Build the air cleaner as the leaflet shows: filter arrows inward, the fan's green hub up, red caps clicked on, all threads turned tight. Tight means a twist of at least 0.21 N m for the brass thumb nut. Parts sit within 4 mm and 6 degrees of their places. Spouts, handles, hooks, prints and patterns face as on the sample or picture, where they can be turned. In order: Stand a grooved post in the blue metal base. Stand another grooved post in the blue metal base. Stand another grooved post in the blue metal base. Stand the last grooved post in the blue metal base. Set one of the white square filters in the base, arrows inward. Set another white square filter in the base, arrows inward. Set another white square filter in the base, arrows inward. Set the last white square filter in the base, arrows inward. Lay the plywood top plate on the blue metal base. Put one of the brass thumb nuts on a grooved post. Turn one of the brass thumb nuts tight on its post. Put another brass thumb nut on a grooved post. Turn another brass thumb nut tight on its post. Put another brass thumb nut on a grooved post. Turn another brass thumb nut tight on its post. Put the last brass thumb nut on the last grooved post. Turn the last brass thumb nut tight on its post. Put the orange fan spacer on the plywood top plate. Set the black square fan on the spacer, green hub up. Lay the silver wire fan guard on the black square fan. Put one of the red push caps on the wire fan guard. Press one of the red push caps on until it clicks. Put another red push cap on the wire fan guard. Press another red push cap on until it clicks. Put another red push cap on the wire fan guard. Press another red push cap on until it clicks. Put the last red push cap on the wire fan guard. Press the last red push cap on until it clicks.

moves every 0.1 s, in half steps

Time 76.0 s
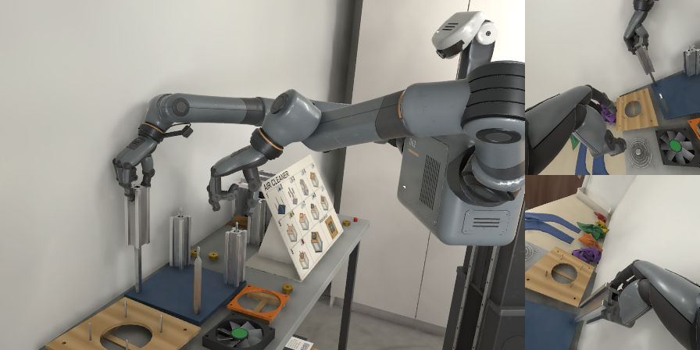C517 R430605534501600500434500425012t517525623i525563625m506545563r486543557e528559583 L490589475501600501599500490031t517487624i526421625m506457574r487460567e577522408

R502510500
hold
hold
hold
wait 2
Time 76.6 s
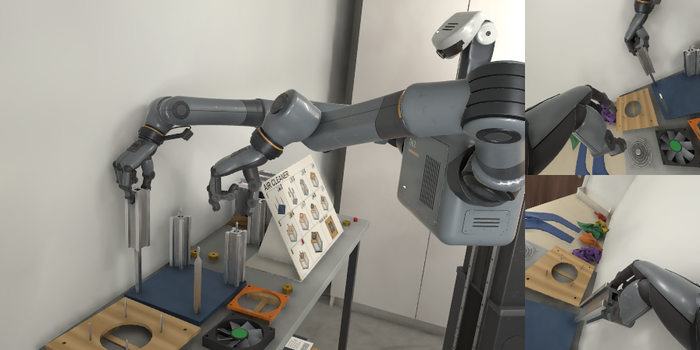C517 R430607534501600500434500425012t517525623i525563625m506545563r486543557e528560583 L490589475501600501599500490031t517487624i526421625m506457574r487460567e577522408

R502498502
hold
hold
hold
R502514500
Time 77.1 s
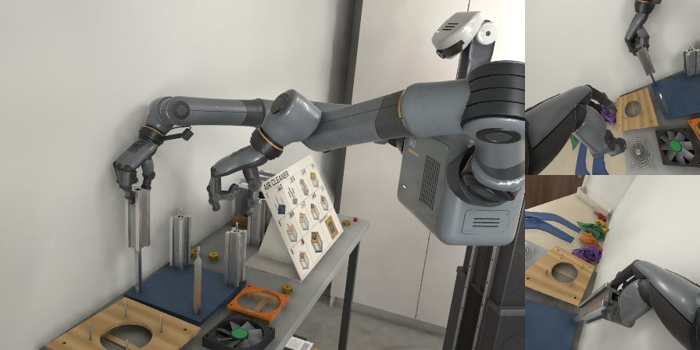C517 R430607534501600499434500425012t517525623i525563625m506545563r486543557e528560583 L490589475501600501599500490031t517487624i526421625m506457574r487460567e577522408

R502534500
R500552500
R500562500e498526494
R502570500e500528494
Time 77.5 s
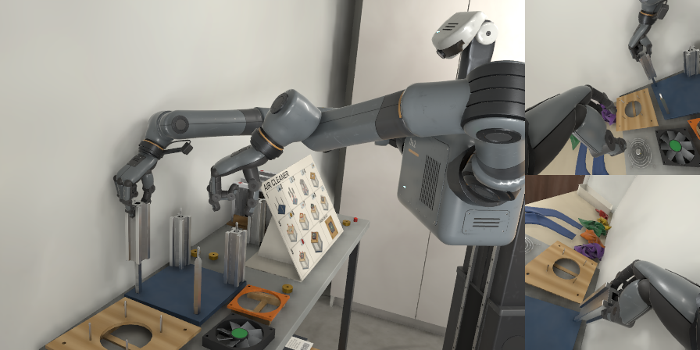C517 R430617534501600499434500425012t517525623i525563625m506545563r486543557e528565583 L490589475500600501599500490031t517487624i526421625m506457574r487460567e577522408

R502572500e500530490
R502574500e498532482
R500568500
R500554500
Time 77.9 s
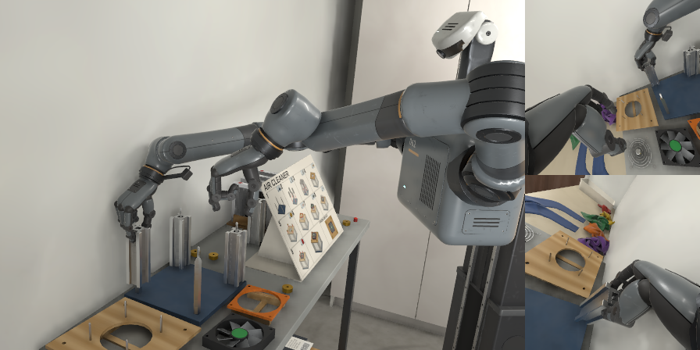C517 R430634534501600499434500425012t517525624i525563625m506545563r486543557e528572579 L490589475500600501599500490031t517487624i526421625m506457574r487460567e577522408

R500538500
R502518500
hold
hold
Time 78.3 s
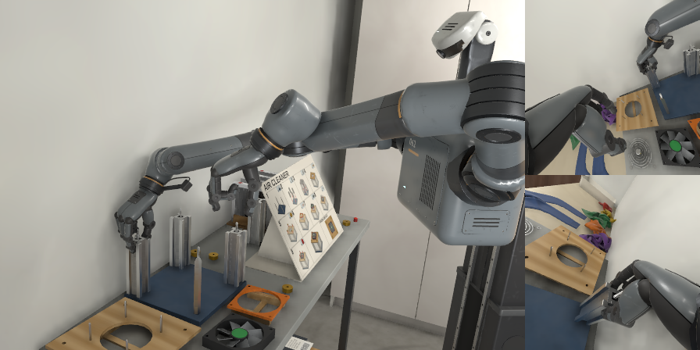C517 R430639534501600499434500425012t517525624i525563625m506545563r486543557e528575577 L490589475500600501599500490031t517487624i526421625m506457574r487460567e577522408

hold
hold
hold
R506498498
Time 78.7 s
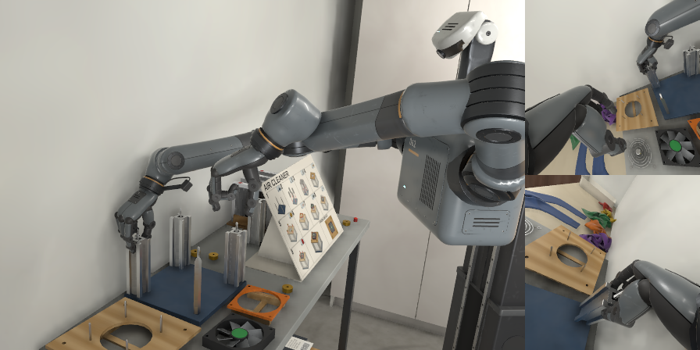C517 R430639534501600499434500425012t517525623i525563625m506545563r486543557e528575577 L490589475501600501599500490031t517487624i526421625m506457574r487460567e577522408

R510498494
R514498490
R518498488
hold
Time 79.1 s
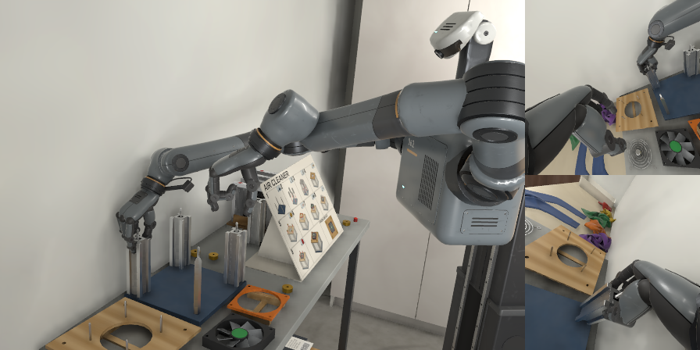C517 R431639534500600499434500425011t515527623i525564625m506545563r486543557e529575581 L489589476501600501599499490031t517487624i526421625m506457574r487460567e577522408

hold
R514498490
hold
hold
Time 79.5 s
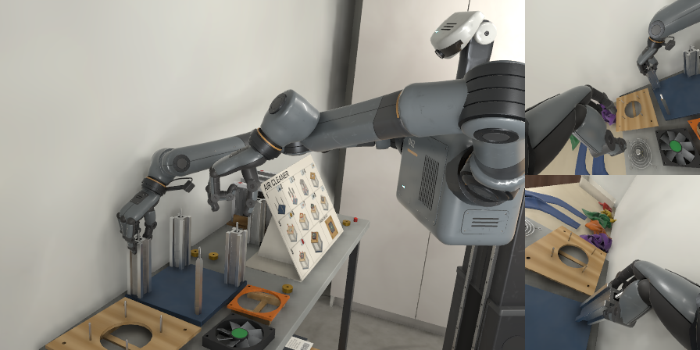C517 R432639533501600499434500425011t514527623i525564625m506545563r486543557e529575582 L489589475501600501599499490031t517487624i526421625m506457574r487460567e577522408

hold
hold
hold
hold
Rt508520494
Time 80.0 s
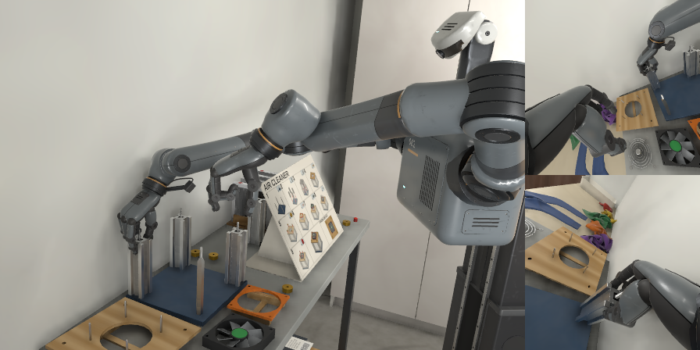C517 R432639533501600499434500425011t515527623i525564625m506545563r486543557e529575582 L489589475501600501599499490031t517487624i526421625m506457574r487460567e577522408

hold
R510498496
R514498494
R514498492 L504498502
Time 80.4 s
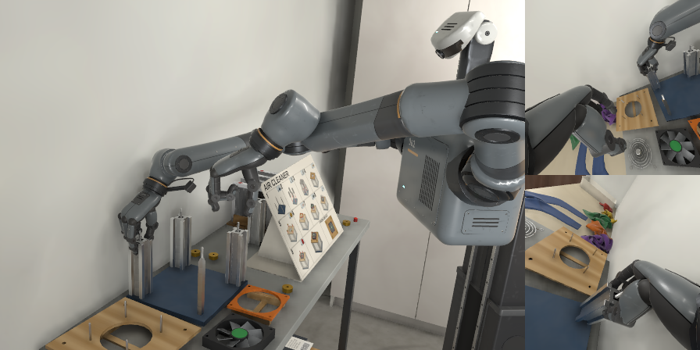C517 R433639533501600499434500425011t515527623i525564625m506545563r486543557e529575583 L489589475501600501599499490031t517487624i526421625m506457574r487460567e577522408

R516498490
hold
R512498492 L506498496
hold
